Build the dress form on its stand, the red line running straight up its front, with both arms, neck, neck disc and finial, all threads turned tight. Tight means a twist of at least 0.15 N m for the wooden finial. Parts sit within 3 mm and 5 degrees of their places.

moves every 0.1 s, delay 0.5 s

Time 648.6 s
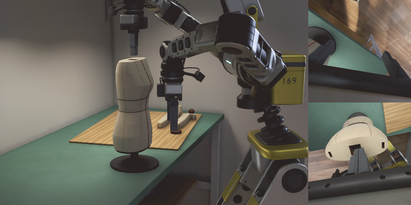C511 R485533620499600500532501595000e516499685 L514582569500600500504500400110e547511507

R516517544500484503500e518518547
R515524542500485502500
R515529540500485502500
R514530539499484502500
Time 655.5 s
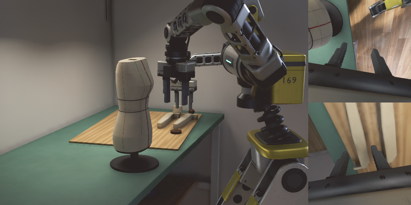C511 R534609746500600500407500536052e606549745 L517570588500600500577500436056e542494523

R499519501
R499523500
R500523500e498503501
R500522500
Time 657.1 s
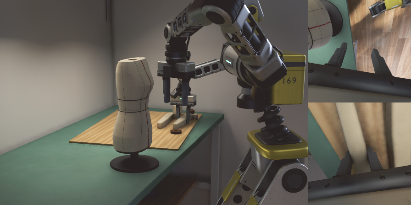C511 R534626746500600500407500537033e603549747 L517570588500600500577500436056e542495523

Re492483503 Le500500500
Re491483502
Re491484502
Re492487501
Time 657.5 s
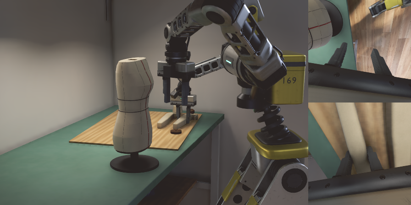C511 R534626746500600500407500537033e601543748 L517570588500600500577500436056e542494523

Re490486501
Re490486501
Re490485500
Re491488500
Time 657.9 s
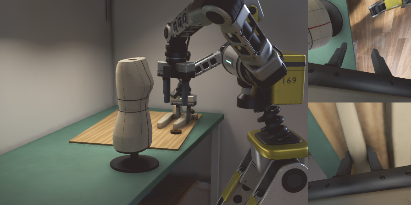C511 R534626746500600500407500536033e598536749 L517570588500600500577500436056e542494524

Re491489500
Re489488500
Re490488499
Re490486498
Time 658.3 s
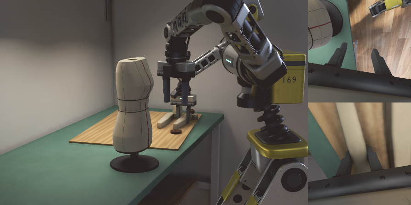C511 R534626746500600500407500537033e593530749 L517570588500600500577500436056e542494524

Re488487498
Re488487498
Re488489498
Re488489498
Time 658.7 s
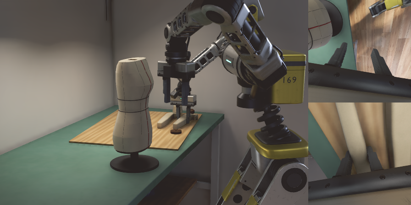C511 R534626746500600500407500537033e589524749 L517570588500600500577500436056e542494524

R500495500
R500487500
R500475499
R500462499501502499500
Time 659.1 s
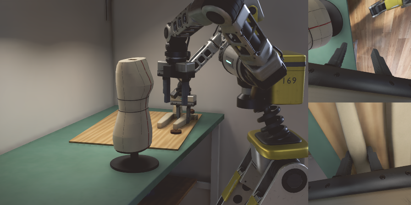C511 R534626746500600500407500537033e585520749 L517570588500600500577500436056e542494523

R500458495503507497500
R500463489506513495500e502478488
R499470484509518494500
R499475480511522492500
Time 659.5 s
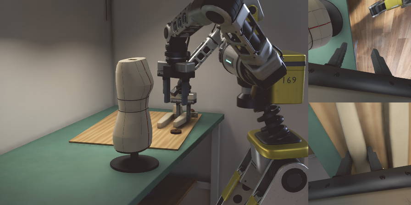C511 R534620746500600500407500537033e585513746 L517570588500600500577500436056e542494524

R500477479511524491500
R500479478511524491500
R500481475510524490500
R500484472508525488500
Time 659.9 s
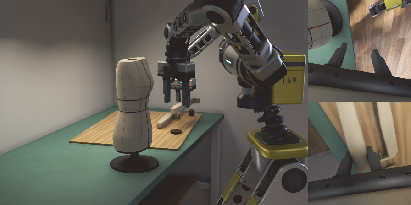C511 R534604742507599508415501553033e586504741 L517570588500600500577500436056e542495524

R499486470506525487500e464508502 L500498503500497500500
R499487468505524487500e462504497 L500496507500492500500
R499487467505524486500e462499492 L500491514500485500500
R499487467505525486500e464494487 L501485521500476500500
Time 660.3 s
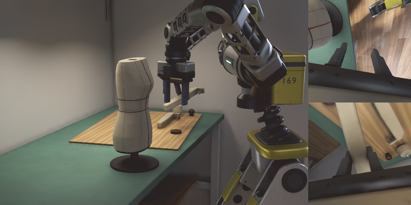C511 R534594732526595519440501580033e577503742 L517570588500600500577500436056e542494523

R499488467504525486500e468493485 L501482527500470500500
R499487466502524486500e473494485 L501481529500468500500
R498487465500524487500 L501481529500468500500
R497486464497525487500 L501481529501468500500
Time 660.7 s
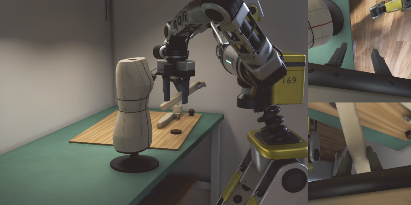C511 R534588718551585513473502596033e560505741 L517568591500600499584500446056e542492527

R497486464495525486500 L501480529501467500500
R496486464494524486500 L501480530500467500500
R495487464494525487500 L501481530500467500500e504490528
R495486464494525487500 L501481529500467500500e503492526
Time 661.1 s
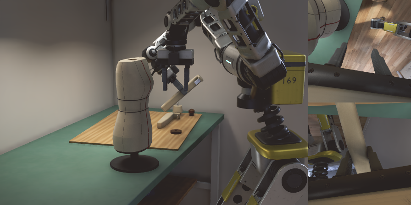C511 R533582703570571493510500599033e548502734 L518559604500600499600500491056e543483540

R494486464493524487500 L501481529500467500500e502495524
R494486464492524488500 L501481529500467501500e502496525
R493486464490525490500 L501481529500467500500e501498524
R492485464488525492500 L501480529501468500500e503498526
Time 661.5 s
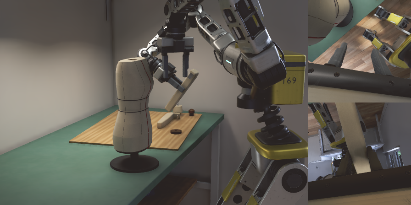C511 R532577689575556465542501591033e544504733 L518552615500600499594500534056e545478550

R491485465487525493500 L501481530501468500500e502499526
R491486466487525494500 L501481530500467500500e502500527
R491486467487524494500 L501482528500467500500e500503527
R491486469487523494500 L501482527500469501500e498505524
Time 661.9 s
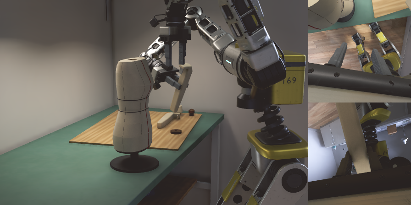C511 R529570671562534429575499566033e546508737 L519542630500600499561500580056e546475564

R492489475490519495500 L501485522500475500500e494506519
R494493483493514497500 L500490515500483500500e493506512
R497496490496508499500 L500496508500491500500e495505506
L500499503
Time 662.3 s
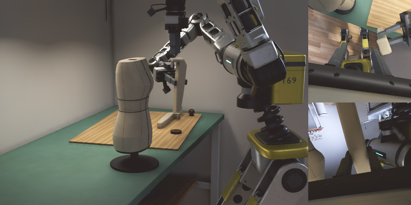C511 R525563656534513407594500534033e553516743 L520534643500600500515500599056e547475576

hold
hold
hold
hold
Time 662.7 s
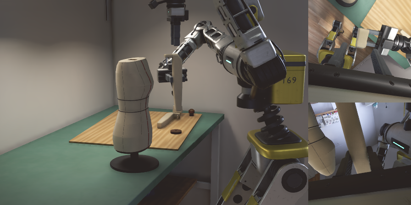C511 R522560647513500401599497513033e557523747 L520529650500600499487501599056e545478583

L500505500
L500511499
L500516499
L500520500
L500521500501500500500
L500519500
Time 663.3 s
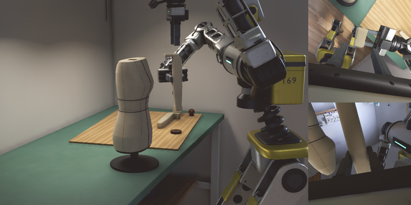C511 R522560647513500401599497513033e558523747 L520529650500600500487500599056e545478583

L500515500
L500511500
L500506500
L500503500
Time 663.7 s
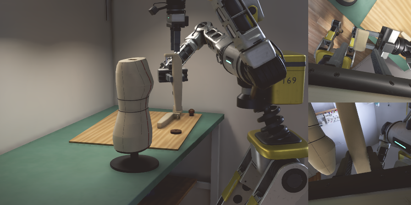C511 R522560647513500401599497513033e558523747 L520537650500600500487500599056e543479582

hold
hold
L500500500500500500460
L500500500500500500460
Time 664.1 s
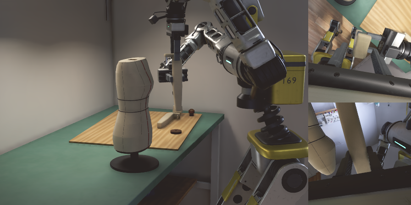C511 R522560647513500401599497513033e558523747 L520542650500600500487500599056e542479581

L500500500500500500460
L500500500500500500470
hold
hold
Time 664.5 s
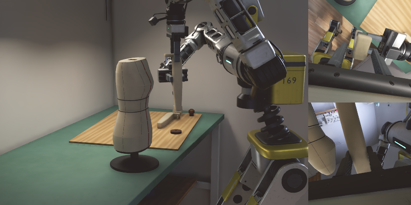C511 R522560647513500401599497513033e558523747 L520543650500600500487500599056e542479581

hold
hold
R500500500500500500523
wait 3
R500500501
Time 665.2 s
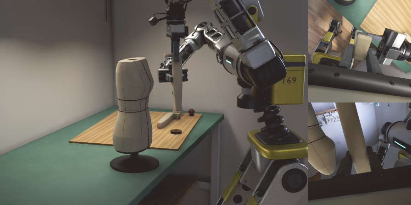C511 R522560647513500401599497513033e558523747 L520543650500600501487499599029e542479581

R500500503
R499500510
R497500521
R496502532502500500500
R495506540504501500500e515481498
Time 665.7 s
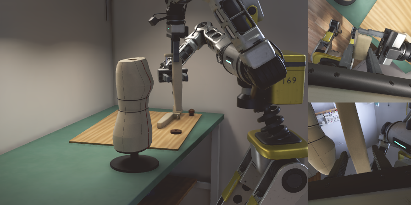C511 R522560647513500401599497513056e558523747 L520543650500600501487500599029e542479581

R495512544508502501496 L500497498499502500500
R496518546514504501500 L499493494499505500500
R497523547518505501500 L497487487500511500500
R496525547520506501500 L495480477501519500500
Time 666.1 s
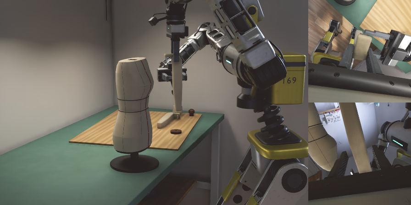C511 R521560656513501401599497512056e563523749 L520543650500600501487499599029e542479581

R496526548521506501500 L493480469500524500500
R496526548521506501500 L491486464500526500500
R497527549520506500500 L491492460500527500500
R497527549520506500500 L490497457500527500500
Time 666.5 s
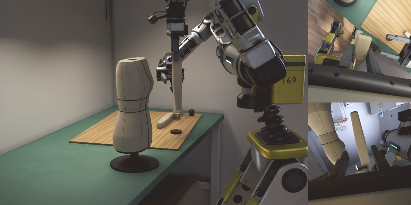C511 R519567676507520402600496506052e568509745 L519540647500600500496500600029e541479578

R497526550521505499500e493488491 L490499456499527500500e496510460
R497525550521505498500e489490491 L490500456499528500500e498511462
R497525550520506498500 L490500457500528500500
R497525550520506497500 L490500457500527499500
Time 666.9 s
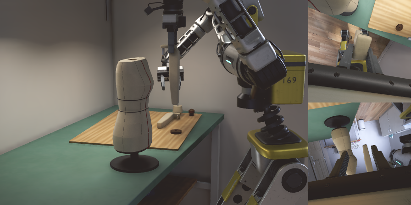C511 R518579698497548412600497495052e570501740 L516534631500600501535499594029e538480562

R497524550521506497500 L490500457499527500500
R497524550520506497500 L489500457499528500500
R498524548519506497500 L486500460500528500500
R499525543517506497500 L479500465500527500500e499516480
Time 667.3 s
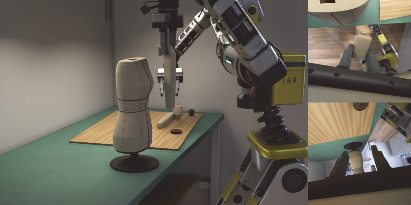C511 R516590720492572431599497486052e566498737 L511534612500600501570500571029e536486544

R499523534514504498500 L471500471500527500500e496514489
R499518520508502499500 L465499478500528500500e490513498
R499511509504501500500 L461500485499528500500e485511507
R499505503502501500500 L459500495499528500500e484504517
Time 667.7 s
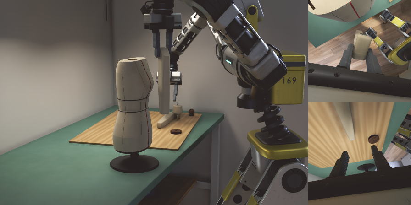C511 R515600742491590457597498476052e560499737 L506534593500600500593500536029e536495530

L460500506500525500500e484498525
R500500499 L465501516500521501500e483498530
L473502521500515501500
L484502520500508501500
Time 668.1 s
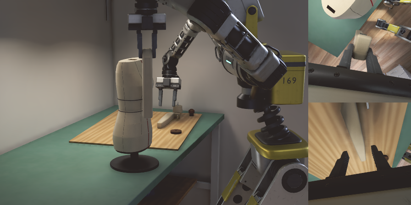C511 R515608752491595470596500472052e557502738 L491533583501600500600499496029e532500528

L492501514
hold
hold
hold
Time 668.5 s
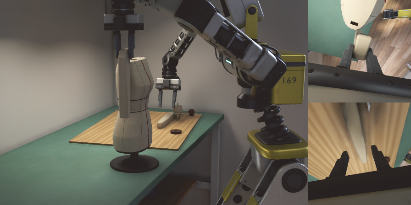C511 R515609752491595471596500471052e556502737 L476534588501600500594499465029e524501540

L500500501
L500502502
L499504502500501500500
L499504500
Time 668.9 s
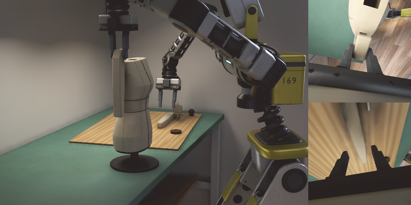C511 R515609752491595471596500471052e556502737 L474534592500600500593500463029e523501544

L500503499
L500502499
L500502499
L501501500
L501501500
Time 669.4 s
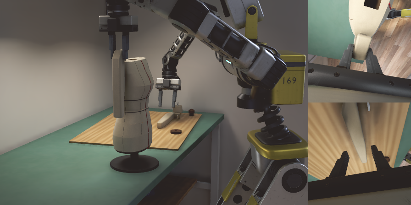C511 R515609752491595471596500471052e556502737 L474535592500600500593500462029e523501544

L501501501
L500501502
L499502502
L499503501
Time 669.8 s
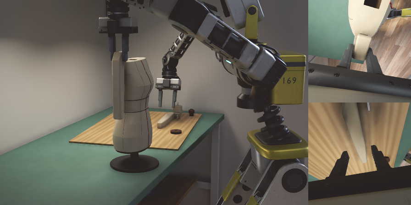C511 R515609752491595471596500471052e556502737 L474536592500600500592500462029e523502543

L500505501
L500508501
L500510501
L500506500
L500505500
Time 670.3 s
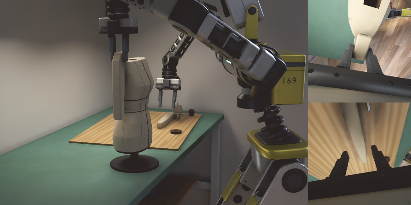C511 R515609752491595471596500471052e556502737 L474537592500600500592500462029e522502543

L500506500
L500506500
L500505500
L500503500
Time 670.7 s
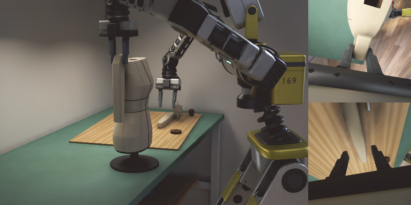C511 R515609752491595471596500471052e556502738 L474539592500600500592500462029e522503542

hold
L500503500
hold
hold
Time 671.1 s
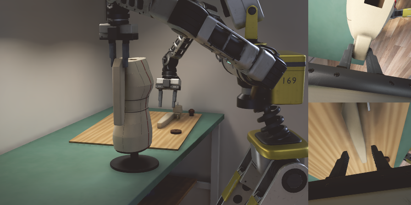C511 R515609752491595471596500471052e556502737 L474542592500600500592500462029e522504541

L500500500
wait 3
R500505500 L500501500500500500523
R500512499 L500502500
R499520498 L499501500
R499524498 L499498500
R500524499 L500494501
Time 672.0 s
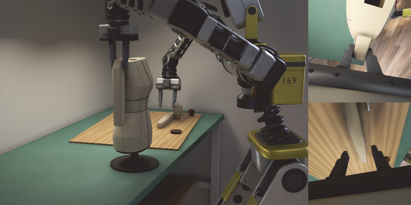C511 R515609752491595471596500471052e556502737 L474542592500600500593500462029e522504541

R500522500 L501489501
R500517500 L501482500
R500512500 L501476501500498500500
R500507500 L504477506500492500500
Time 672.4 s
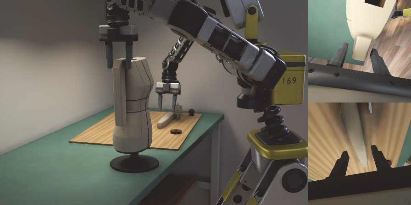C511 R515615751491595470596500471052e555505739 L474542592500600500593500462052e522504541

R500503500500500500460 L509483513500485500504
R500501500500500500460 L515491519500476500500
R500499500500500500462 L519496524500470500500
R500492500 L521499526500467500500e507487510
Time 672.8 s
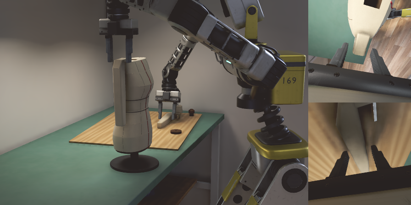C511 R515624751491595470596500471052e554513743 L474534592500600500593500463052e523501544

R500483500 L521500527500466500500e508486512
R500470500500499500500 L521499527500466500500e508486513
R500461498501497500500 L521499527500466500500
R500462494504491500500 L521500527501466500500
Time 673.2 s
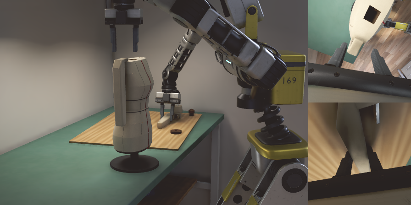C511 R515625751491595470596500471033e554514743 L480530600500600500600500496056e524497548

R500469491506485500500 L522500527501466500500
R499476488508479501500 L521499527500466500500
R498481486509476501500 L521499527500466500500
R498483485510475501500e504481484 L521500527500466500500e514486521
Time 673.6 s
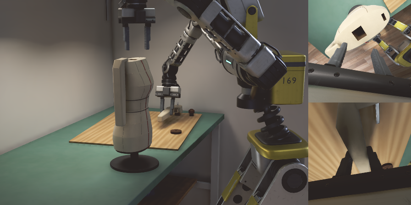C511 R515615751491595471596500472033e555508741 L488529611500600500592500540056e527492552

R499483485510474501500e512485490 L521500527500466500500e516486522
R498484485510474502500e517488495 L521499528501466500500e515488523
R497485485509475503500e519491497 L521499527501466500500e516490523
R496487483509475504500e521495500 L521500527500466500500e517491524
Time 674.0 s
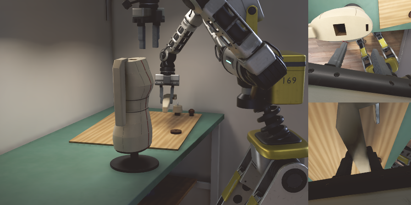C511 R514601746498598481600503503033e555493730 L499529624500600500555500584056e532485561

R496489481508475505500e523498504 L521499527500467500500e517492525
R496490480507475507500e524502507 L520499526500468500500e516494524
R496490479507474508500e525506510 L518500524500470500500e509498519
R495491478507474508500e525511513 L514500518501477500500e503501513
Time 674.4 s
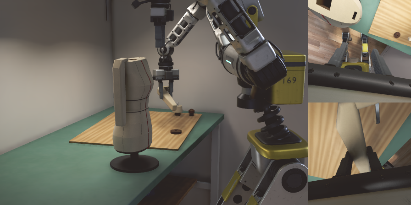C511 R513594739499600496591502541033e562487727 L508529636500600500506500600056e539480571

R495491478506475508500e523515515 L509500511501485500500e500502507
R495490478505475508500e520511510 L504500505
R494490477504475509500
R495491476502474510500 L500500500500500499500
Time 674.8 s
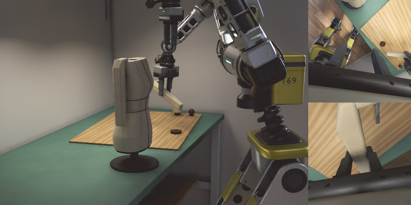C511 R512590730489599506568503573033e572488729 L517529647500600499458500591056e546477582

R495490475501474510500
R495490475501475510500 L500500500
R496491475501475510500
R498491474499475510500
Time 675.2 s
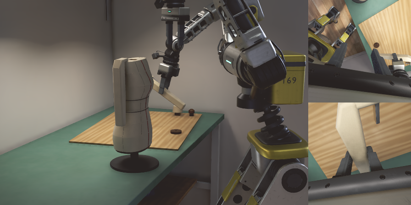C511 R509585720473596507534503594033e581492733 L520529651499600500447500584056e546478583

R501491474497475510500
R502491474496474510500
R503492473495474509500
R503491472495474509500
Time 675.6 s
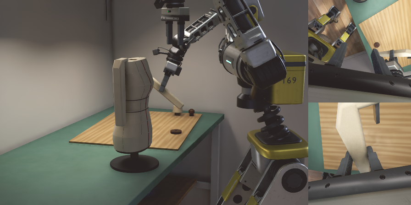C511 R507581709458591495495503600033e588495735 L520529651500600500446500584056e546478583

R504491472495474509500
R505491473494474508500e501527511
R505491473493474507500
R506491472492474506500
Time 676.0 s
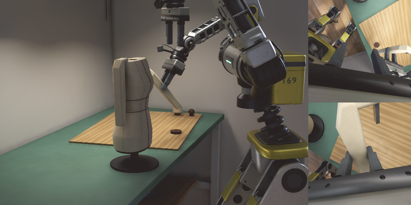C511 R508577697451583472457505590033e596506740 L520529651500600500446500584056e546478583

R507491473491474506500
R507491473491475505500
R507491474491475504500
R508491474490474504500
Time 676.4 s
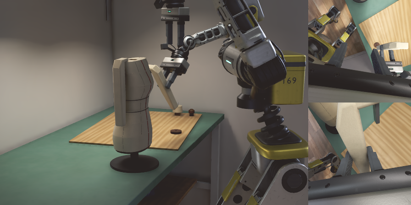C511 R510573685457573446425505566033e597518746 L520529650500600500446500584056e546478583

R509491474490474503500
R509491475490475501500
R509491476490475500500
R510490477490474498500
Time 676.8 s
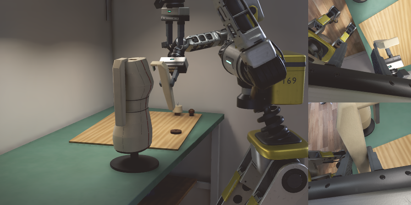C511 R513569673478561424405505532033e588529750 L520529651500600500446500584056e546478583

R510490477490475498500
R509491478490476498500
R509491481491477498500
R506493486493483498500
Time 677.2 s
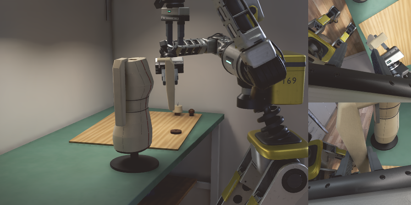C511 R517565662509548413400504492033e571540752 L520529651500600500446500584056e546478583

R504496491496490499500
R502499496498495500500
hold
R500500500
